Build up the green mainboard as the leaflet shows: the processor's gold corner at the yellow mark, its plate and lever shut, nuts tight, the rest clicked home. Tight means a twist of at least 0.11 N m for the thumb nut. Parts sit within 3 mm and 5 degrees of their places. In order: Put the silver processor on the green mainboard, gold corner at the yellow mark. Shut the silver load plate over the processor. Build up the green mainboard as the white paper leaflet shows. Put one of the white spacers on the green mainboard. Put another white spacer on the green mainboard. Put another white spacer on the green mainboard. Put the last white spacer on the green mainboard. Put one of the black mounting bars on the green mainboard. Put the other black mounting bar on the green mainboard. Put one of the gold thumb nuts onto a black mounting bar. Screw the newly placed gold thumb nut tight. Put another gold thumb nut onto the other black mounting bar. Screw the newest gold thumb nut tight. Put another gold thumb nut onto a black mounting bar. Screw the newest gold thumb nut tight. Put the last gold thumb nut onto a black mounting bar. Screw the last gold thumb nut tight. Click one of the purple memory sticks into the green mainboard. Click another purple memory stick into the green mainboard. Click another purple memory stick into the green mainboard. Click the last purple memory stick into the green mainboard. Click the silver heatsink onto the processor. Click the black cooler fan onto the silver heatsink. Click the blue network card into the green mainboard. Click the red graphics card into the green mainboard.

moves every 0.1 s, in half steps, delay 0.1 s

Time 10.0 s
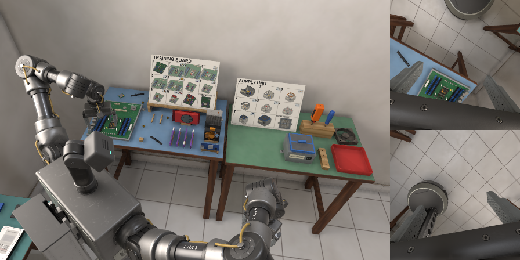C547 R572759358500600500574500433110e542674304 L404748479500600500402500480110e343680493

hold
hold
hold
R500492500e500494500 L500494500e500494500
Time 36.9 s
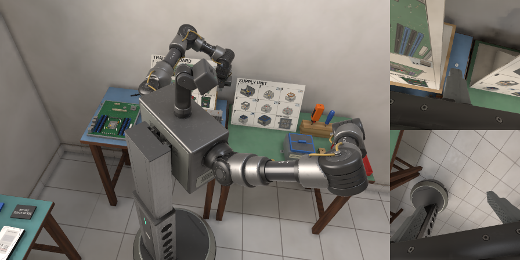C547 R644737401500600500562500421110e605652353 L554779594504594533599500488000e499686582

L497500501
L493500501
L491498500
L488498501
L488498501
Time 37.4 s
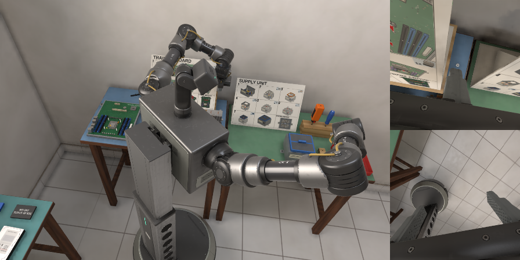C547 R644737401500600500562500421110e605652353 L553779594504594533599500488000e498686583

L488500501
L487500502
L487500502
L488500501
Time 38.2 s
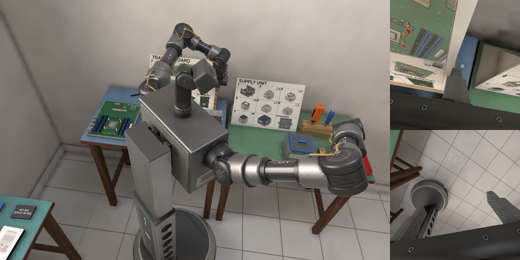C547 R644737401500600500562500421110e605652353 L548779595504594534599500487000e493686584

L487500502
L490500502
L493500501
hold
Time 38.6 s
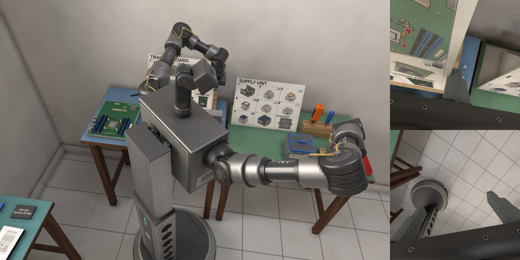C547 R644737401500600500562500421110e605652353 L546779595504594534599500487000e491685585

L500500500
hold
L501494498
L504480493
L508472484
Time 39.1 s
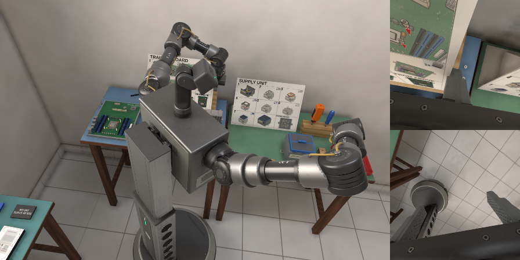C547 R644737401500600500562500421110e605652353 L546778595504594533599500488000e491685585

L511472472497500501500
L518484453491500504500
L528508427477500506500
L531532408466500509521
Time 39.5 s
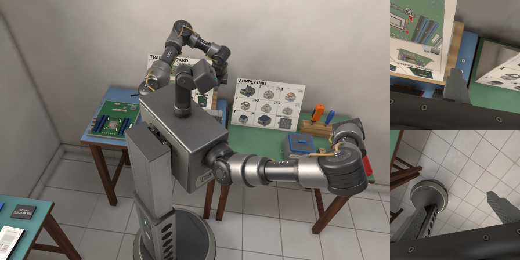C547 R643737401500600500562500421110e605652353 L548773589504595531599500488000e494682583

L530544410463500510500e544528490
L530548423467498507500e541532490
L522544455478498504500
L513540484487500502500
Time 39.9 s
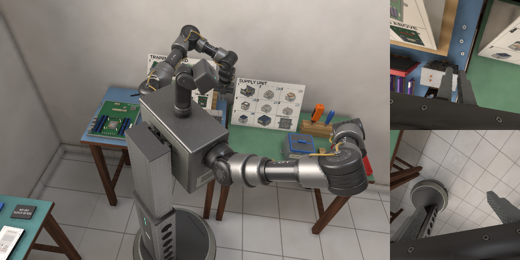C547 R644737401500600500562500421110e605652353 L555781570498600506599503488018e503687580

L508536511
L504532527
L503532533
L505532532501498498500
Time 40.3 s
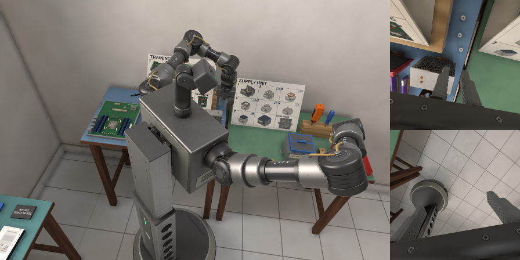C547 R644737401500600500562500421110e605652353 L557789571496600501599504487021e506694581

L505532532
L505532532501498498500
L505532530
L505532532501498498500
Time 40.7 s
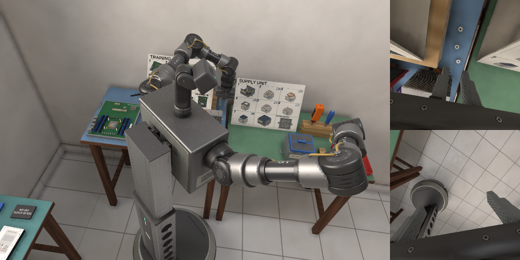C547 R644737401500600500562500421110e605652353 L559797578497600501599503489021e507699581

L505532532
L504532531501498498500
L503532533
L503532533
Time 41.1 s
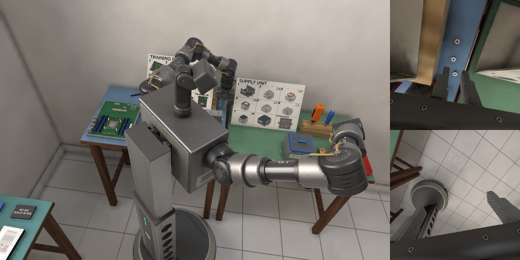C547 R644737401500600500562500421110e605652353 L560804585498600501599502490021e508704581

L502532530
L499530527500502500500
L497530526499502502500
L498526521500504504500e515526490
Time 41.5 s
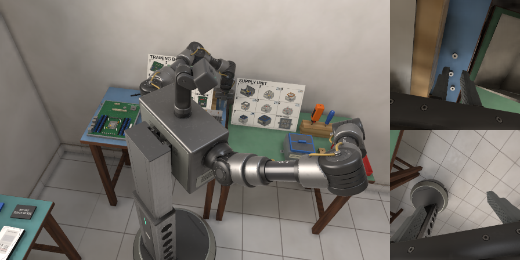C547 R644737401500600500562500421110e605652353 L560811591498600500599502490021e510710580

L498520512e512524495
L499514506501502503500
L500508504
hold
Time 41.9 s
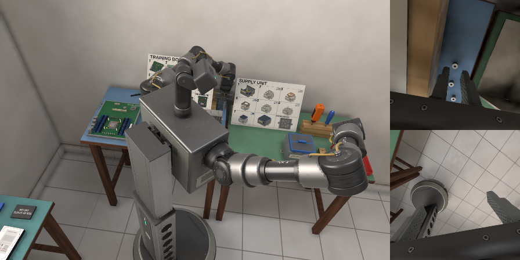C547 R644737401500600500562500421110e605652353 L559816595495600500599505488021e512714579

hold
L500500500
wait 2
L497502496
L497506494
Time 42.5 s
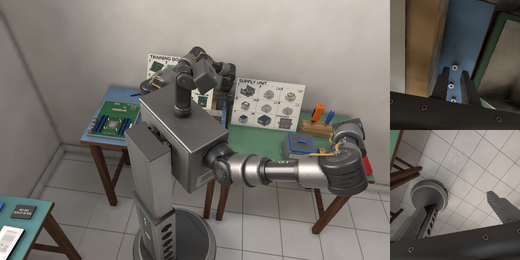C547 R644737401500600500562500421110e605652353 L559816595495600501599505487021e512715578

L497510496
L498514499
L500520500
L500522500
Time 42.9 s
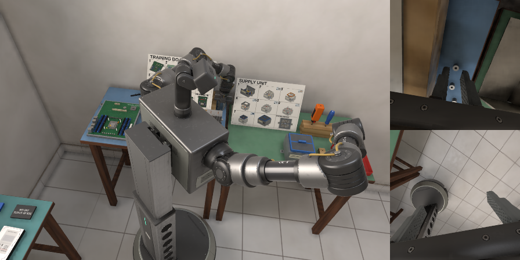C547 R644737401500600500562500421110e605652353 L559819594495600501599505488021e512716578

L500518500
L500512500
hold
L500502500
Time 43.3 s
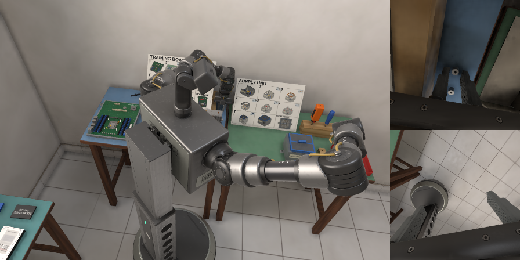C547 R644737401500600500562500421110e605652353 L559822594495600500599505488021e513719578

L500502500500500500487
hold
hold
hold
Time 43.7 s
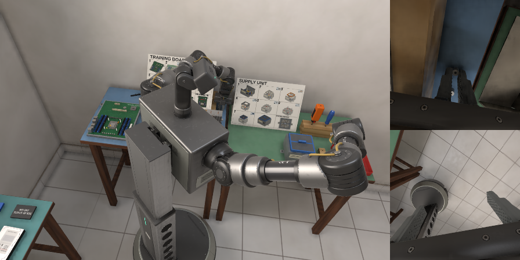C547 R644737401500600500562500421110e605652353 L559823594495600501599505487011e513720578

hold
L500498500500500500497
L500498500500500500497
L500500500500500500497
L500500500500500500504
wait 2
L499486502
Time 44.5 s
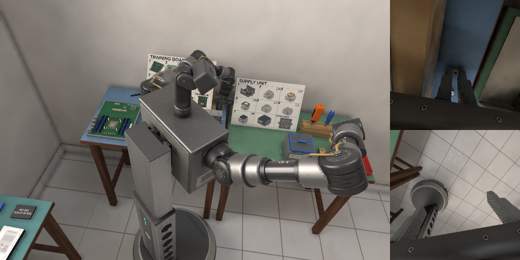C547 R644737401500600500562500421110e605652353 L559823594495600501599505487011e513719577

L501472503
L502462501
L501458494499498497500
L501458485500496496500
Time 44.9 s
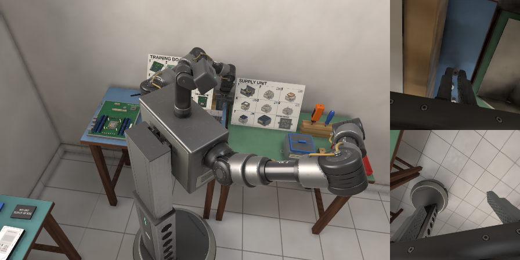C547 R644737401500600500562500421110e605652353 L559816594495600501599505488011e512716578

L502460476500496496500
L502464471499496497500
L501466469
L497468467500500500500
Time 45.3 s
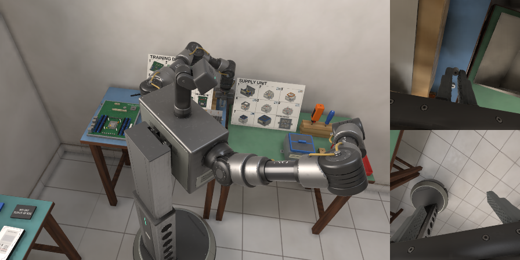C547 R643737401500600500562500421110e605652353 L560808589498600501600502491011e508710581

L496466469
L495468468499502502500
L495466468
L495468468499502502500
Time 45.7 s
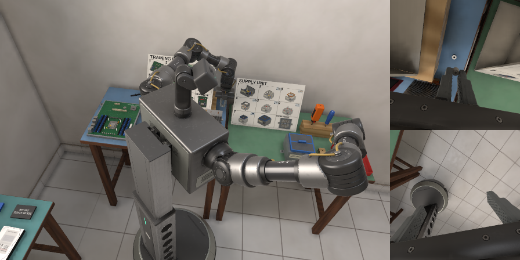C547 R644737401500600500562500421110e605652353 L559801582498600501599502490011e506705582

L495468468499502502500
L495468468499502502500e499472497
L495466468
L496466466
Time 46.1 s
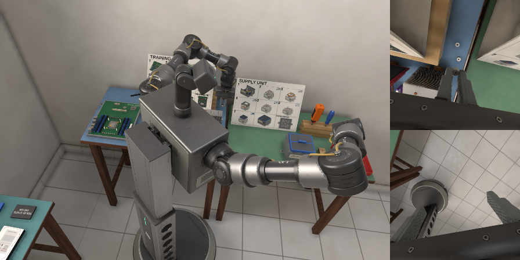C547 R644737401500600500562500421110e605652353 L558793575497600501599503488011e505700582

L493466467499502502500
L492466468e501468494
L488470471500498500500e497460494
L465482481500490500500e473476508
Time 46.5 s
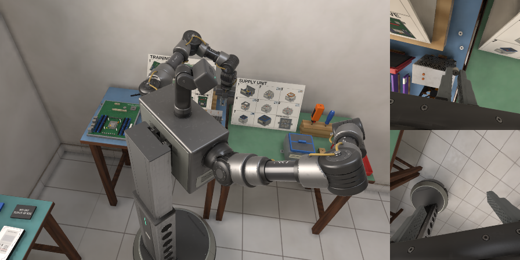C547 R644737401500600500562500421110e605652353 L557786568497600501599503488011e505694581

L435496495500482500500e447496524
L404510510500472500500e418506535
L380518520500466500500e399512537
L374524523500464500500
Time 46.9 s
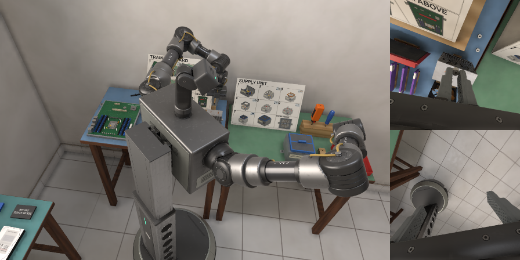C547 R644737401499600500562501421110e605652353 L540786567497600501600503505011e494691585

L375524522500464500500
L375526522500462500500
L378526521500464500500
L374528523500464500500
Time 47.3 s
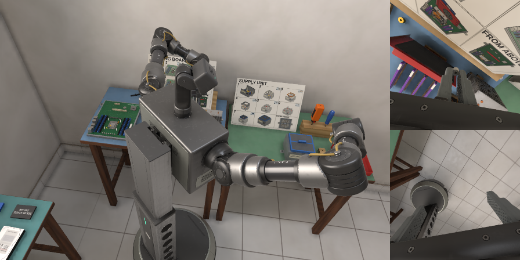C547 R644737401500600500562501421110e605652353 L513791572497600500595502532011e467696591

L375528522501464498500
L374530519501462498500
L377530514500464500500
L376528499500464500500
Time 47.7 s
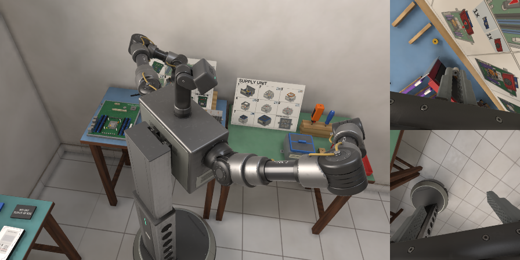C547 R643737401500600500562501421110e605652353 L485798577499600500582501557011e436705588

L379526485502464501500
L377518475502464501500
L375510471500464500500e374520405
Re499498502 L376506470500466500500e384486395
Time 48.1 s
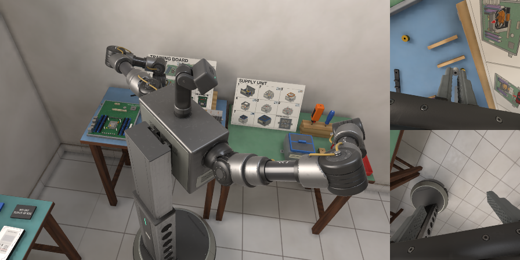C547 R644737401500600500562501421110e605652353 L459803573499600500563500577011e406714574

Re497498501 L376502470500466500500e401460393
L376500470500464500500e408462380
L376500470500464500500
L377504468500466500500
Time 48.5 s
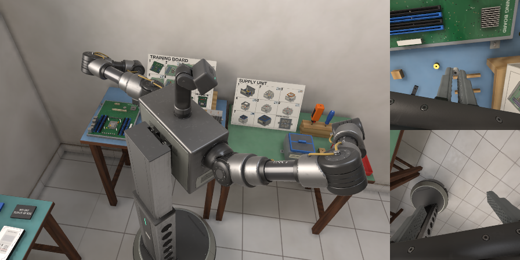C547 R644737401500600500562500421110e605652354 L431803566500600500541501591011e383709549

L381506468500468500500
L397510472500470500500e463494399
L418512479502476501500e476504421
L448518488500486500500
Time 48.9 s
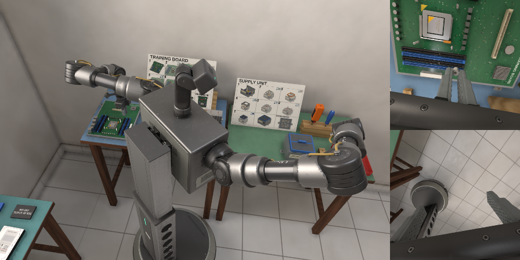C547 R643737401500600500562500421110e605651354 L407805560500600500518500598011e372705524

L472522494500492500500
L488522498
L496518500
L500510500
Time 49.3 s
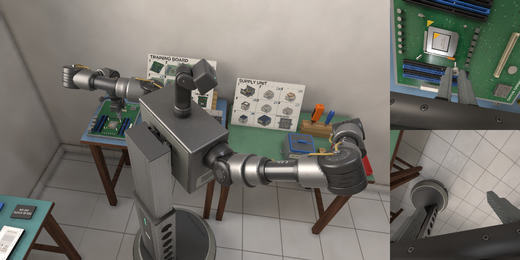C547 R644737401500600500562500421110e605652354 L401809559500600500513500599011e370707517

L501504498
hold
L502500501
hold
hold
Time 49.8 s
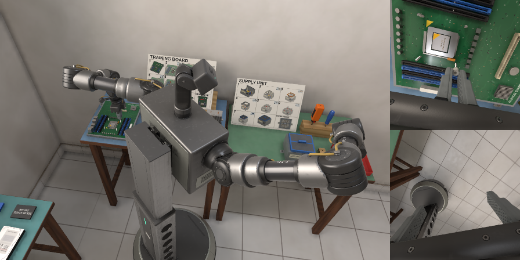C547 R644737401500600500562500421110e605652354 L401810558500600500513500599011e370708518

hold
L500502500
L500504500
L500508500
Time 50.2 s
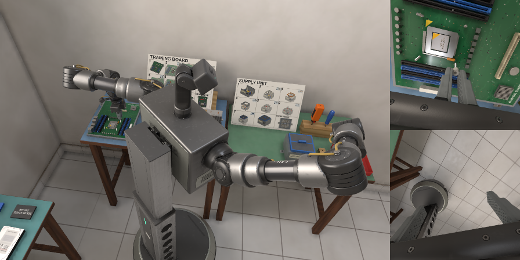C547 R644737401500600500562500421110e605652354 L401811558500600500513500599011e370708518

L500510500
L500510500
L500508500
L500508500
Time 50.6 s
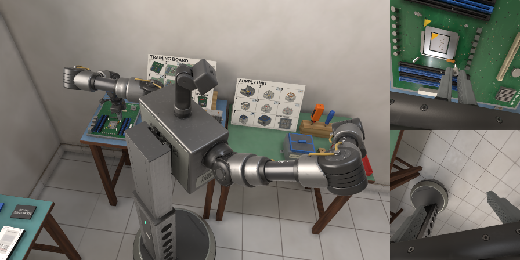C547 R644737401500600500562500421110e605652354 L401813559500600500513500599011e370709518

L500510500
L500510500
L500510500
L500510500
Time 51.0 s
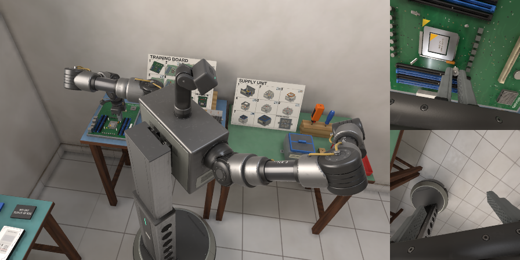C547 R644737401500600500562500421110e605652354 L401815559500600500513500599011e370711519

L500508500
L500508500
L500510500
L500510500
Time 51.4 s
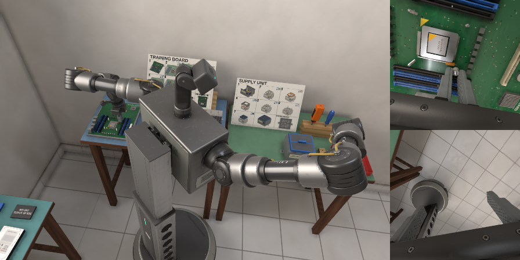C547 R644737401500600500562500421110e605652354 L401817559500600500513500599011e371712519

L500508500e499510497
L500506500e499508497
Le499506497
hold
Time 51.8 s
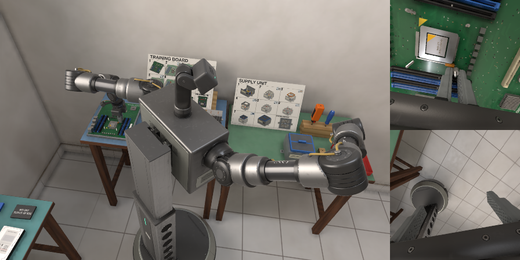C547 R644737401500600500562501421110e605651354 L401818559500600500513500599011e371714519

hold
L500502500
L500500500500498500510
L500500500500498500508
hold
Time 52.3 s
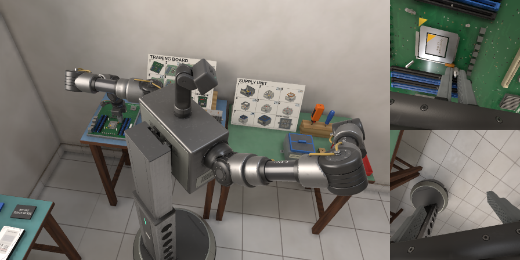C547 R644737401500600500562500421110e605652354 L401818559500600500513500599011e371714519

L500500500
L500498500
L500486500
L503472499
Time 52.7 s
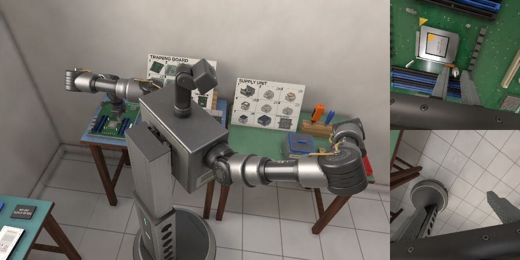C547 R644737401500600500562500421110e605651354 L401818559500600500512500599021e371713519

L511464497
L525460495
L546464495
L561472492
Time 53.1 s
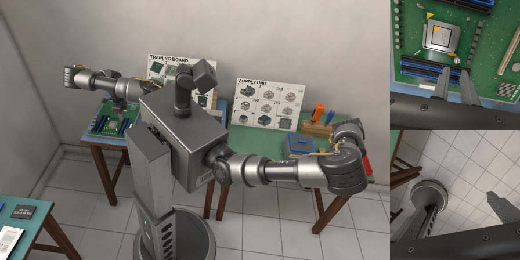C547 R643737401500600500562500421110e605651354 L405810558500600500512500599019e371708519

L557482494e511500535
L543488496e508506527
L529492497e506504519
L518496496e504500514
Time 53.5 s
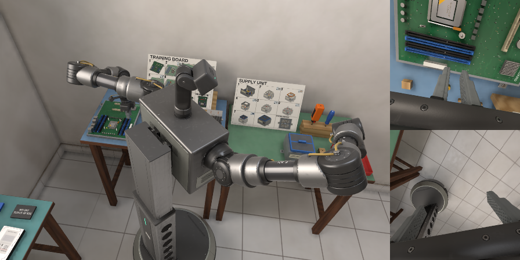C547 R644737401500600500562500421110e605652354 L416806557500600500512500599019e372707526

L511498497e502498508
L509498500
hold
hold
